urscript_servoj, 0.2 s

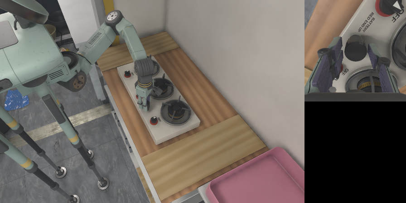R joints -23 108 78 127 68 88 -43, 484 -254 915, 0 0 -100, 89 46 0, 46. Torso joints 619. Base. Camera 145 -810 1763, 34 51 -79, 82 -57 -1
servoj([-0.4011, 1.8913, 1.3569, 2.2205, 1.1852, 1.5419, -0.7503])
rq_move(157)
set_torso([0.619])
set_base([0.000, 0.000, 0.0000])

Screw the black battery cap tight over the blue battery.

servoj([-0.4035, 1.8956, 1.3570, 2.2209, 1.1816, 1.5376, -1.2507])
set_base([0.000, 0.000, 0.0001])
